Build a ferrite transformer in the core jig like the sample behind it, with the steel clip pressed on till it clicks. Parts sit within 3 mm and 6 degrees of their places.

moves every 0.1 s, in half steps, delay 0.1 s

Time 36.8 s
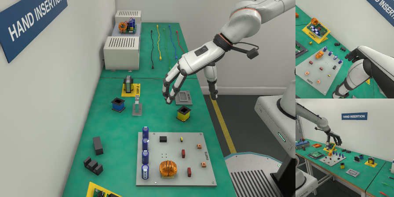C537 R537617413499600500401499488136t521485675i530648677m506649678r482650673l460647646e665515437

hold
Ri499500500m500498500
Ri497500500m500473498r500485502l500497502
Ri494500500m501437479r501441491l502469509
Ri493500499m502422446r502416458l509424494
Rm503444439r503429424l511413454
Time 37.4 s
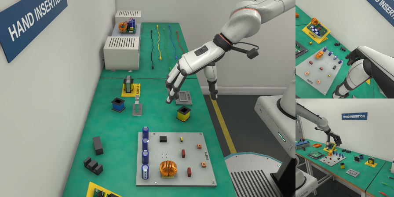C537 R537617414499600500401500488119t521485675i525648677m506601667r483609671l461627654e665515437

Rm502476456r501467433l506445432
Rm501495483r501494465l502484451
R500500500m500498491l499502479
Ri499501500m500500493r501500497l501501494
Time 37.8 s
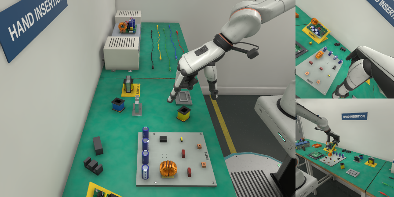C537 R537617414499600500401499488097t521484675i522643678m509562612r485557596l469554590e665515437

R492502497500502500500t500506501i499496500r501500498l501501495
R479508493500506500500t500511501i500490500
R458516485500510500500t500513501i500488500
R439522476500514500500t500513500i500489500
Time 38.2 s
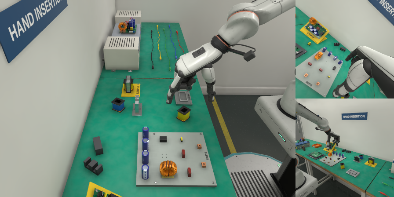C537 R534618412500600500400500492084t522493676i521635678m509562605r486557594l470555585e662514437

R426528468500518500500t500513500i500488500
R414532464500520502500t500513500i500488500
R411534464500520502500t500513500i500491500
R411534464500520502500i500494500m500500499r500500499
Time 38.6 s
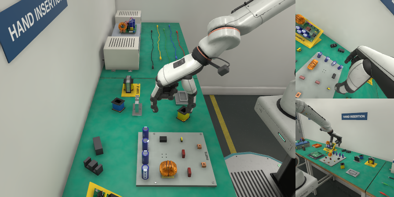C537 R517624405501600500400501505061t522509677i521620678m509562605r486557594l470555584e643515433

R410532466501522504500t501526498i502476498m500500496r500501497l500501497
R411532464501522504500t500501500i500499500m500500501r500501500l501500500
R411534464499522504500m500500502r500500501l500500501
R411532464499520504500t499489501
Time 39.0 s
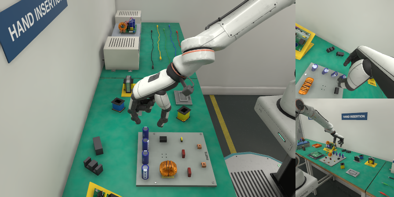C537 R495633396501600500403501523046t522520676i522613678m509562605r486557593l470556584e617524423

R410532466499520504500
R411532464500522502500
R411532464502522502500
R409532463501522504500
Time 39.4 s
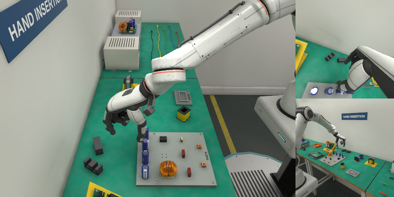C537 R476640388502600500407502538052t521516677i521617678m509562606r486557594l469556585e598539414

R416530467499520504500
R426528470499518504500
R433524475499516504500
R443528479500512502500
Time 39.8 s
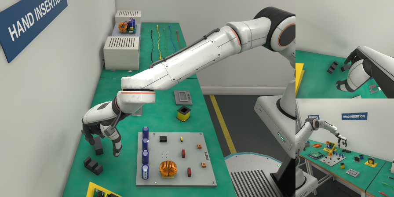C537 R460646382501600500413501549052t521516677i521617678m509562606r486557594l469556585e586554408

R452532482500510502500
R466536487499508504500
R483534493
R496524499
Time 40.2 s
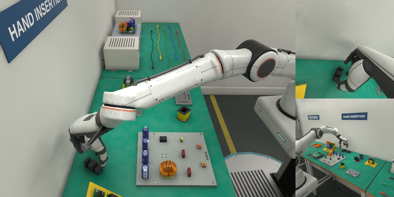C537 R451655378501600500417501555052t521516677i521617678m509562606r486557594l469556585e576578403

R500508500500500502500
hold
R502498502
hold
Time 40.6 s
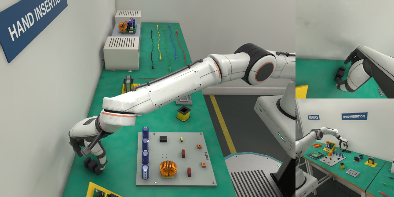C537 R451656378500600500417500555052t521516677i521617678m509562606r486557594l469556585e576579403

R502498502
Rt500503500i500498500
R506512503t500509499i500493499m500500499r500500499l501500499
R510524504t500502500i500499500r499500500l501500500
R508532503i499500500
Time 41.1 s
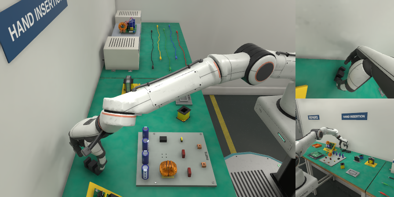C537 R451657378500600500417500555047t521519677i521614678m509562606r486557593l470556584e576578403

R504526503i500502500r500500501
R502518502m500500501
R502504502
hold
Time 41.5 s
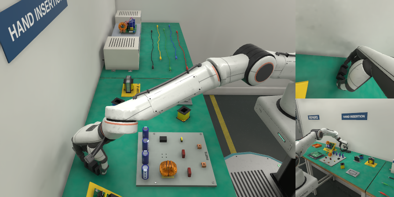C537 R452664378500600500417500555048t521519677i521614678m509562605r486557594l470556585e576579403

hold
hold
hold
R504496503
hold
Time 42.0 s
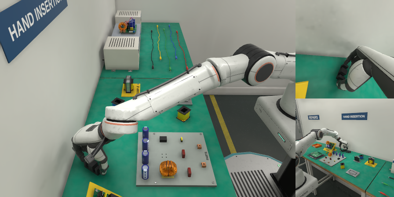C537 R452663378500600500417500555048t521519677i521614678m509562606r486557594l470556585e576579403

R504494503
hold
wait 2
R502500502t500506500i500495501
Rt500511500i500489501
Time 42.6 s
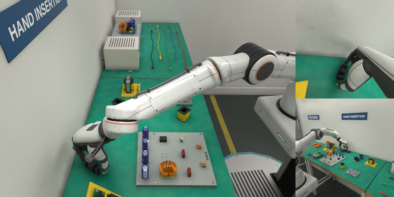C537 R452663378500600500417500555048t521519677i521614678m509562606r486557594l470556585e576578403

R504500503t500506500i500493500
Rt500506499i500494499m500500498r500500499l500500499
Rt501514497i501487497m500500496r500500496l500500497
Rt501524495i502477495m500499495l501500496
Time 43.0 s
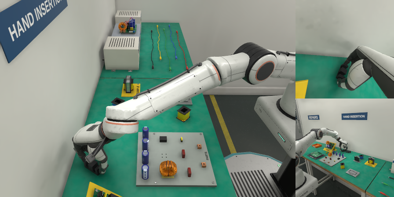C537 R452663378500600500417500555038t521525677i521608678m509562605r486557593l470556584e576578403

Rt502524495i503477495m500500495r500500496l501501496
Rt502526495i503475495m500500495r500500496l501501496
R502492502m500500496r500500496
R502474502m500500496r500501496l501501497
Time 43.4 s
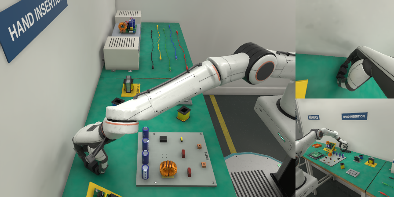C537 R452664378500600500417500555036t522527676i522607678m509562599r486557588l470556580e576578403

R503452505m501500496r500501496l500501497
R512432514500502500500m501500496r500501496l500501497
R524424528500506500500m500500496r499501496l500501497
R541438549500512500500
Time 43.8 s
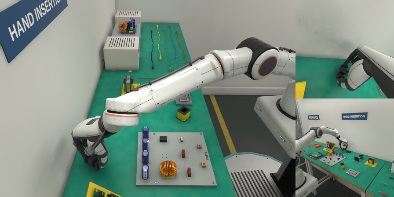C537 R453655379500600500417500556036t521526676i522606678m509562594r487558584l470558576e578573404

R556460567500518500500m500501497r499502498l500501498
R568480582500522498500
R574490584500522498500m500502498r500502498
R576498587500522498500
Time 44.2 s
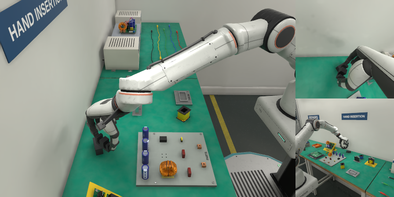C537 R464646392499600500424500565036t521527676i522606678m509562590r486559581l469559573e586553410

R575498589500524498500
R575498591502524498500
R576498587503522496500
R577498589503524496500
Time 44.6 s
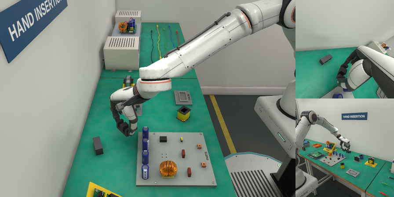C537 R482646413498600499438499578037t521527676i522606678m509564589r486560580l469559573e598537419

R575498589500524498500
R575498589500524498500
R575498589503524496500
R574498586503524496500
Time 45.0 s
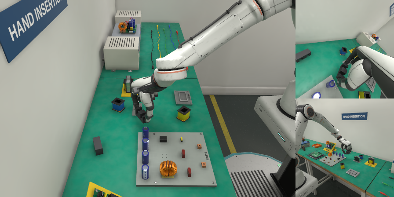C537 R498646432498600499452500588037t521527676i522606678m509564589r486560580l469559573e607529426

R574498586500524498500
R575498589500524498500
R576498587502524498500
R576500587502524498500
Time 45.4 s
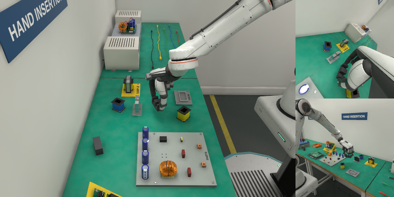C537 R514646450499600499468501595037t521527676i522606678m509564589r486560580l469559573e616523432

R576498587502524498500
R575498589501524496500
R574498586501522496500
R574502586502522498500
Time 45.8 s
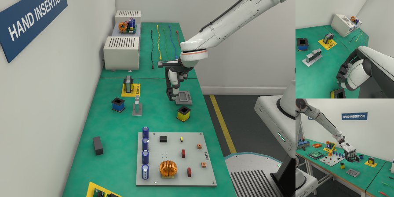C537 R528646466499600499483501599037t522527676i522606678m509564589r486560580l469559573e622520435

R571508580502522498500
R554526559502516498500
R533544537502510498500
R514544516502506498500
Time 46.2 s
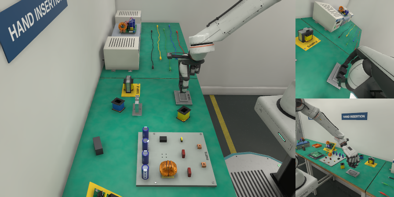C537 R542649483499600499497501600037t522527676i522606678m509564589r486560580l469559573e627519440

R503532505
R500518500
R502510500
hold
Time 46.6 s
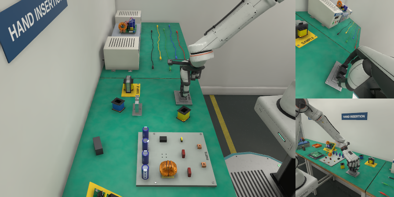C537 R544657485500600499500501600037t522527676i522606678m509564589r486560580l469559573e622521441

hold
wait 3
R500498498
hold
hold
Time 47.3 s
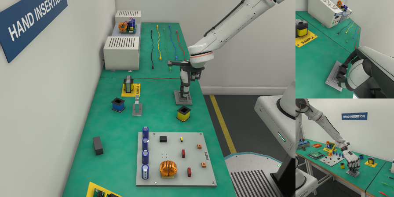C537 R544657485500600500500500600037t522527676i522606678m509564589r486560580l469559573e622521441

hold
R500502498
R501504496
R501506496502500500500
R501506496
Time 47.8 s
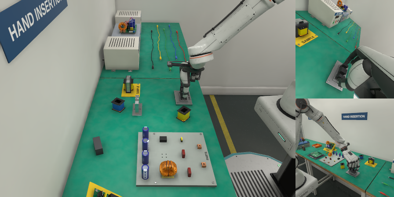C537 R543658484500600500500500600037t521527676i522606678m509564589r486560580l469559573e621521441

R500508498
R502508500
R502508500
R502506500
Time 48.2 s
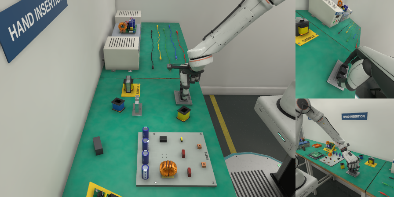C537 R543660484500600500500500600037t521527676i522606678m509564589r486560580l469559573e619522441

R500504500
hold
R502498498
hold
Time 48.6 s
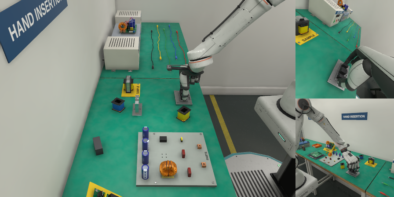C537 R543661484500600500500500600037t521527676i522607678m509564589r486560580l469559573e618522441

R502500500t502519497i502481497r500501500
R502498500t500506499i500494499
Rt500499500i500501500r500500499
Rt500499500i500501500r500499500
Rt500498500i500501500
Rt500498500i500502500
Rt500494500i500505500m500499503r500500502l500499502
Rt500492500i500508500m500499508r500497504l501497504
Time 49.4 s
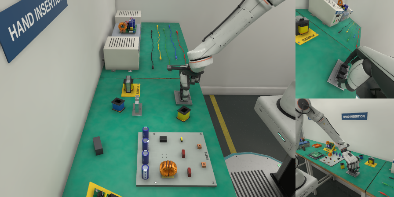C537 R543661484500600500500500600042t521523676i521610678m509564589r486560580l469559573e619522441

R500498500t500494500i500505500m500497510r500498508l501497508
R500484500m500499510l500499505
R502464498m500500508r500500504l500500503
R501446492500494500500r500500503l501500502
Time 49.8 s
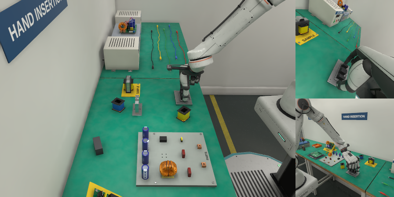C537 R543660484500600500500500600050t521517676i521616678m509561599r486557587l469556580e619522441

R499440482500486498500m500500503r499500503l501499504
R495456465499478494500
R495480453499470492500m500500501r500500503
R494494446501466492500r500500503l500500502
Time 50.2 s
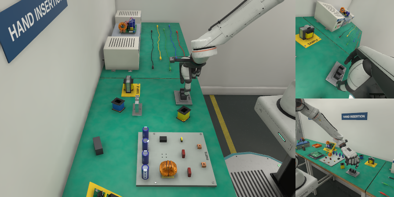C537 R543649480501600501490499600051t521516676i521616678m509562605r486557591l470555583e628518438

R494496446501466494500
R494494446501464494500
R494494448501464492500
R492494446501466494500
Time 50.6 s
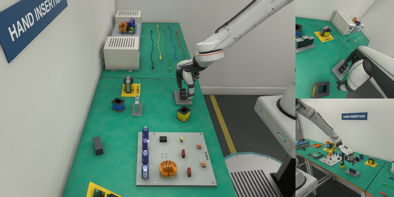C537 R542648468507600504465499594051t521516676i521616678m509562605r486557594l469555585e632517436

R494496446501466494500
R496494447503466494500
R494494446503466494500
R496504451501468494500
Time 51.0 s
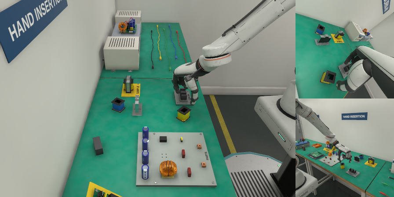C537 R540647455510599510439499579051t521516676i521616678m509562605r486557594l469555585e636516433

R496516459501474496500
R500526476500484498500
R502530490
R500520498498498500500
